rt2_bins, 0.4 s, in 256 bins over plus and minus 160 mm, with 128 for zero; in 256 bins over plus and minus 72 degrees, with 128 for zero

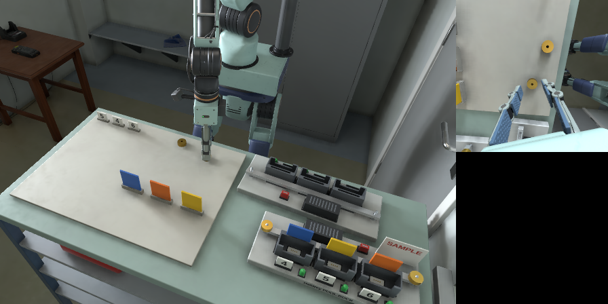R 400 26 936, 0 0 -100, -95 -31 0, 50. Base. Camera 1070 284 1616, -69 -20 -70, -32 95 5

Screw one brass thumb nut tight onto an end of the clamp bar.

0 128 128 126 128 128 128 162 128 128 128
